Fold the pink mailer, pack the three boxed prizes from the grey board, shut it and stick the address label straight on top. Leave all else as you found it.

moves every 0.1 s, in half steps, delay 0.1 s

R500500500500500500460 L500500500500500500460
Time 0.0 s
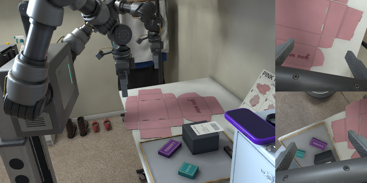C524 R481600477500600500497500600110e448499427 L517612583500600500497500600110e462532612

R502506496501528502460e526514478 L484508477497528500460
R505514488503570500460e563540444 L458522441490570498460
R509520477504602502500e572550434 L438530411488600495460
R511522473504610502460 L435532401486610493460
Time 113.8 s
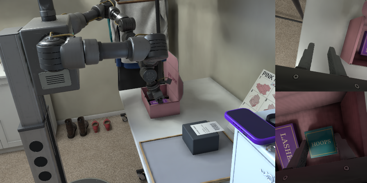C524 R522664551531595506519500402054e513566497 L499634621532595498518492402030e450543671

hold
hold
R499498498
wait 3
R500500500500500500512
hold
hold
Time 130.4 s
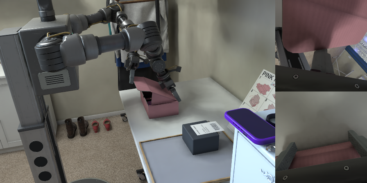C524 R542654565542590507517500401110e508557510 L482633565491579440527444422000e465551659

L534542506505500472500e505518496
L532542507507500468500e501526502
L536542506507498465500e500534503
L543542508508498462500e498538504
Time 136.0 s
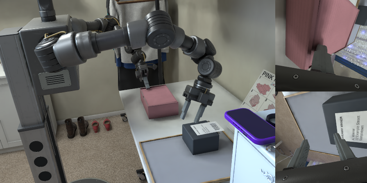C524 R541634468459588475588545517053e516543470 L505648583520563425507423437000e451569671

hold
hold
hold
R503502500
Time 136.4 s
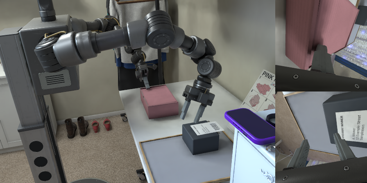C524 R541634468460588474587545517053e516543470 L505647583520563425507423437000e451569671

R506502500
R506502500
hold
hold
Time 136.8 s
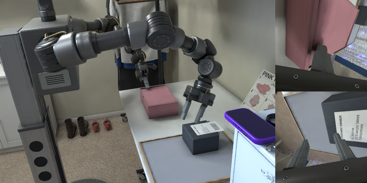C524 R542634468460588474587545517053e516544471 L505647583520563425507423437000e451569671

hold
L497510500 B501500500
L493510498 B502500500
L490512498 B504500500
L485512497 B506500500
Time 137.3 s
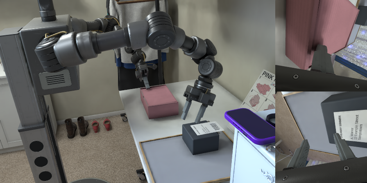C524 R543634468460588474587545517053e517544471 L505647583521563425507423437000e451569672

L481512495 B508500500
L478512495 B510500500
L475512495 B512500500
L472512495e495498504 B513500500
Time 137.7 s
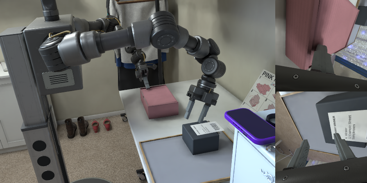C524 R547634469460588474587545517053e521544472 L505647583521563425507423437000e453569674

L472512495 B513500499
L469510495 B514500499
L468510493 B516500500
L467512491 B516500500
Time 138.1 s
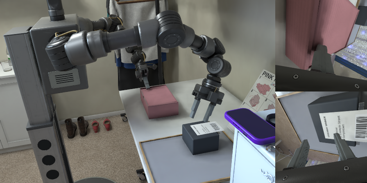C524 R552634470460588474588545517053e527544473 L505647583521563425507423437000e457569677

L467512491 B516500500
L465510493 B517500500
L465510493 B517500500
L468512493 B516500500
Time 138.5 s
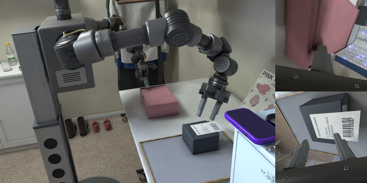C524 R559634471460588474587545517053e534544475 L505647583520563425507423437000e461570680

L468512493 B516500500
L471510493 B515500500
L471510493 B514500500
L475510495 B512500500
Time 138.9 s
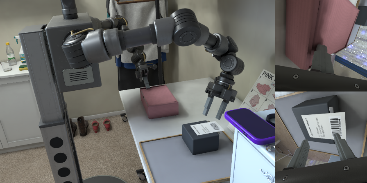C524 R566634473460588474587545517053e540544476 L505647583520563425507423437000e465571683

L478512495 B511500500
L481512495e500502500 B510500500
L483510496 B508500500
L487510497 B506500500
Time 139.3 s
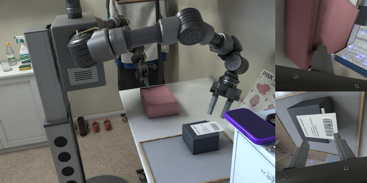C524 R570634474460588474587545517053e544544477 L505648583520563425507423437000e468571684

L490510498 B505500500
L493510498
hold
hold
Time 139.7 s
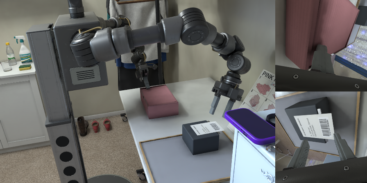C524 R571634474460588474587545517053e545544477 L505648583520563425507423437000e468572685

R500522500 L500500500500500500500
R500542500
R497552500
R493548498
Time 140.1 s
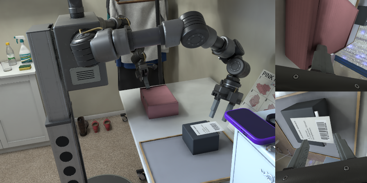C524 R571641474459588474587546517053e546549478 L505647583520563425507422437000e468572685

R486544496
R483538496
R485522497
R485508497
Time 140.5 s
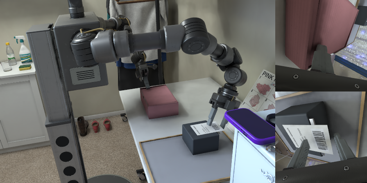C524 R568648473459588474587546517053e546552475 L505647583520563425507423437000e468572685

R492496499
R494490500
R497484500
R500482500
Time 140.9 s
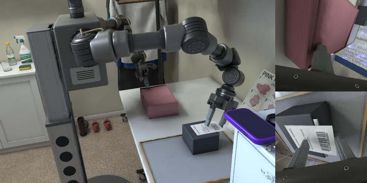C524 R567646473460588474587545517053e546550472 L505647583520563425507422437000e468572685

R499482498
R496484498
R493484498
R494482500
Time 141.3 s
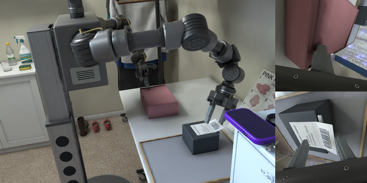C524 R566643473460588474588545517053e546547471 L505647583520563425507422437000e468572685

R497486500
R504492502500500500482
R507498502
R510500502500500500464
